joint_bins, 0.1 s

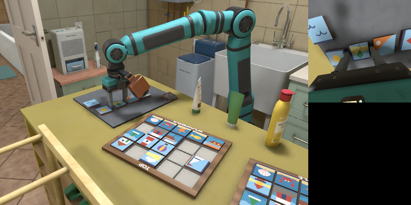R joints 24 8 95 0 77 -112, 676 -271 26, 0 -1 -100, -100 3 0, 60. Camera 1180 494 507, -60 -64 -47, -73 68 1

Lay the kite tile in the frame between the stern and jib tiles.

128 128 128 128 128 128 107
